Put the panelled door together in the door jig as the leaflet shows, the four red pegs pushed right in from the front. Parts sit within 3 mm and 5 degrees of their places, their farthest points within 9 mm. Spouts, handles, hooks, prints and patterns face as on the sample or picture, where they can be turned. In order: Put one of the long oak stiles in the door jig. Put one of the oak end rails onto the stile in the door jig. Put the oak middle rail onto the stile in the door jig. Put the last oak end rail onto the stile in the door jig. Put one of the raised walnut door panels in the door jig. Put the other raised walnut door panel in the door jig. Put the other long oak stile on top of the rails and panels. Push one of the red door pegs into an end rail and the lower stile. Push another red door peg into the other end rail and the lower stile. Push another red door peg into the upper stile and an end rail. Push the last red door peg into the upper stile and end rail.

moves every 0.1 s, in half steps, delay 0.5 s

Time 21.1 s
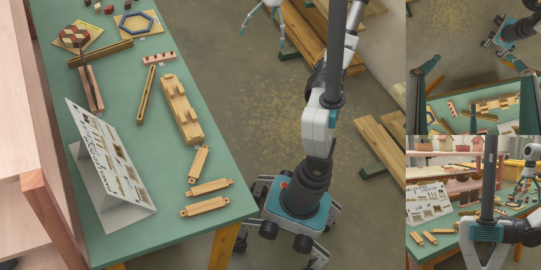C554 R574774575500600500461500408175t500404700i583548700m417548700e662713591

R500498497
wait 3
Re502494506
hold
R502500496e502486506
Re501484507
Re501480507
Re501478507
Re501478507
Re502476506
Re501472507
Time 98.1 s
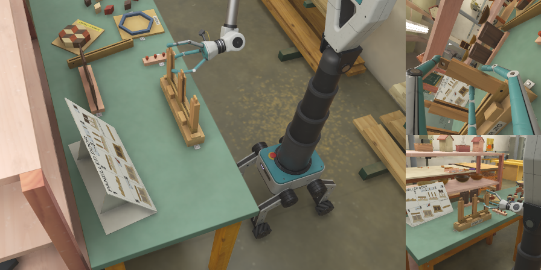C554 R481807561409510460510599502099t500406699i534514703m465514703e554732647

Rm501500500
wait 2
R504502499502500499500t500509502i487498496m513498496
R504494499500500500500t500520505i474491493m527491493
R507478499498500504500t500533506i464484489m537484489
R513466500498500507500t500535506i471484490m530484490
R529468508498500507500t500535502i473486490m532483488
R546472510498500507500i470489490m534485487
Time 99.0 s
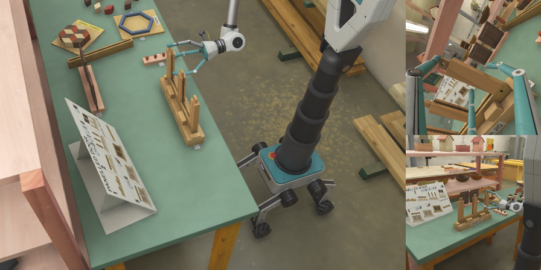C554 R481807561409510460510599502111t500406699i543519702m458518702e554732646

R558470503500500503500t500519500i468492490m537488487
R566464487502502499500t500512500i465494489m538491486
R567444462505502493500t500516500i472491490m527491490e507482515
R558426441506502488500t500511497i534519508m462523510e500478510
R543418425508502484500i540518509m460525515
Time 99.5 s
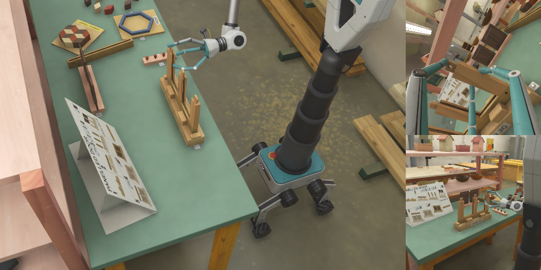C554 R483802561408507460507600500069t500427703i523508696m476509697e555731648

R529418421510502480500i536515507m461525511
R513420423510500477500m487508500
R502426428510500474500m494504500
R486432430511498471500
R472440435512496467500
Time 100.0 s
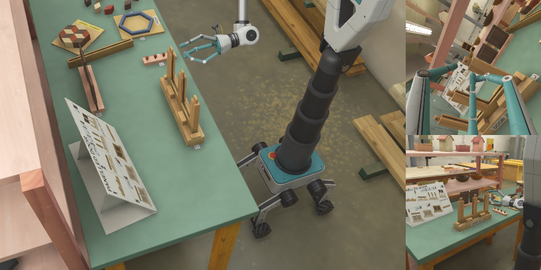C554 R494793557408510462510600501027t500451702i503508692m501497689e557728652

R456446441514494466500e464452483
R441452445516494462500
R429458449516494459500
R422462449515492458500
R420464453515492458500
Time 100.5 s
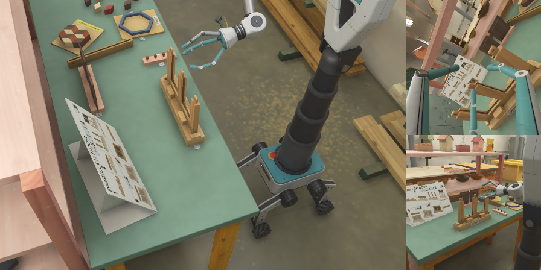C554 R497779541411529464528596508077t500454700i539522699m461523700e553725649

R425466457515492460500
R442472465511494469500
R460480475508496478500
R480488488
hold
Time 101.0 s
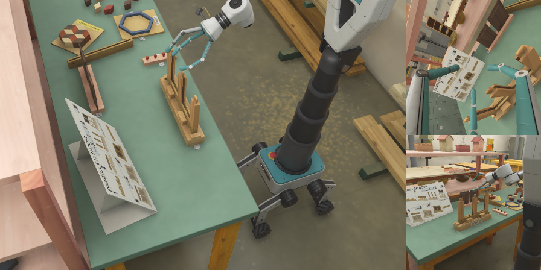C554 R484771530425556465552583520078t500454700i539522699m461523700e543715643

hold
hold
B500499500
B504496500
B511489500
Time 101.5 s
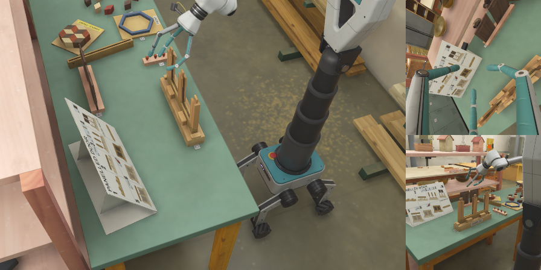C554 R472767523440573467567568529078t500454700i539522699m461523700e535705635

B519482500
B526474500
B533468500
R499500506499500498500 B539463500
B543460500
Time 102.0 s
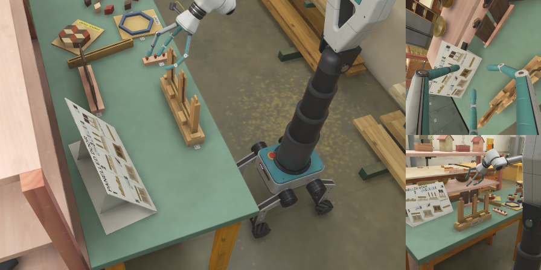C554 R471766523440573467567568529078t500454700i539522699m461523700e534705635

B545458500
B547456501
B548456501
R505496493 B547456500
B545458500
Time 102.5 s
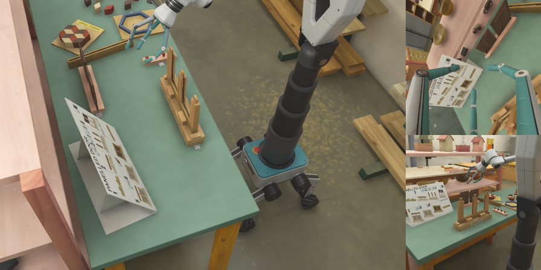C554 R448767532441573467568568529078t500454700i539522699m461523700e515705644

B541461500
B536466500
B530472500
B524478500
B517485500
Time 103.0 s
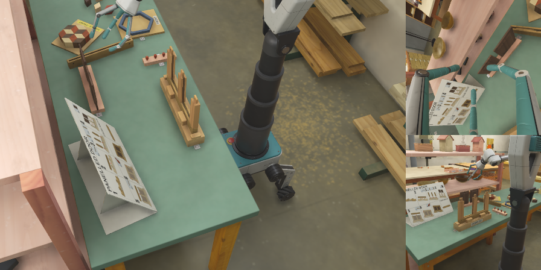C554 R415767546441574467568567529078t500454700i539522699m461523700e482705656

B509492500
hold
hold
hold
hold
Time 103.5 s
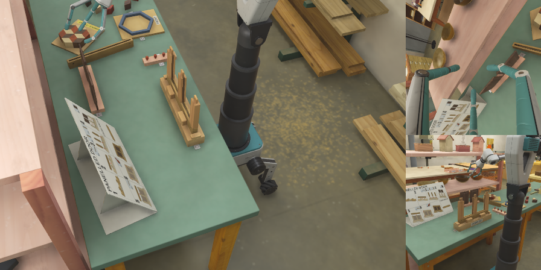C554 R393767554441574467568567529078t500454700i539522699m461523700e457705665

hold
hold
hold
hold
hold
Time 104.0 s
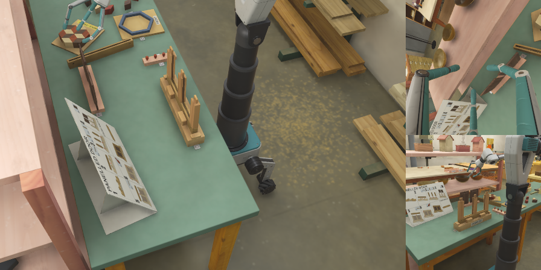C554 R392767553441574467568568529078t500454700i539522699m461523700e454705665

hold
R509518485506502488500
R513536472510504477500
R515546458516504465500
R514544456519504462500
R514540456522504460500
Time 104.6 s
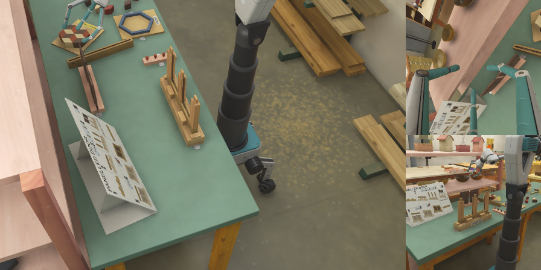C554 R392767555441574467568567529078t500454700i539522699m461523700e454705666

R513540459522504460500
R512540457522502460500
R511542459522502460500
R511542459522502460500
R511544459522502460500
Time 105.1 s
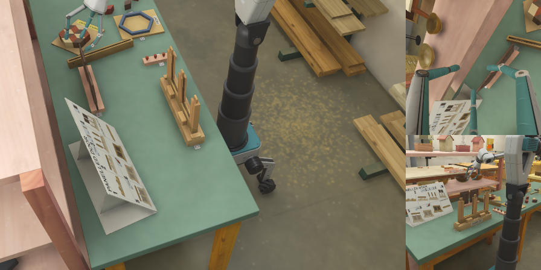C554 R394775550454585474579553532078t500454700i539522699m461523700e449704656

R510546464518502465500
R511550471515502473500
R508548484509500485500e497518444
R505542493505500493500
R503524498
